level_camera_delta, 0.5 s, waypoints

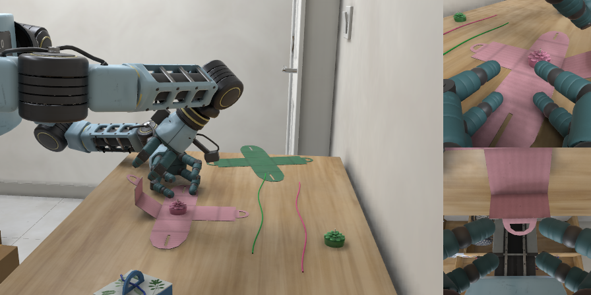R -147 305 901, -65 76 5, -8 0 -100, 34, tips 19 -25 109, 19 25 110, -19 25 110, -19 -25 109. L -79 360 983, 38 21 -90, -92 0 -39, 32, tips 19 24 131, 19 -24 131, -19 -23 131, -19 25 131. Base. Camera 1237, 0 27 96, 100 -1 0

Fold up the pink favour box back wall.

R584505493498500467499t500499500i500500500m500500499r500499500 L500502500500500501501t500500500i500500500m500501500r500499500 B500500500
